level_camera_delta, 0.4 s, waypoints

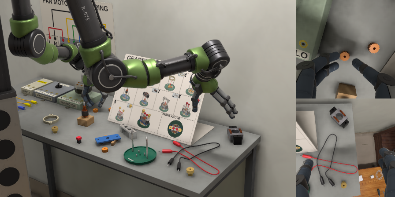R 196 674 1459, 30 94 17, 79 -14 -59, 126, tips 0 -75 146, 12 74 147, -12 74 147. L -256 817 1875, 0 100 -1, 95 0 -33, 24, tips 0 21 146, 12 -20 146, -12 -20 146. Base. Camera 855, -1 39 92, 100 4 0

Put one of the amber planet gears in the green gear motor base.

R500500500 L500527500500500500501t500500500i500500500m500500500
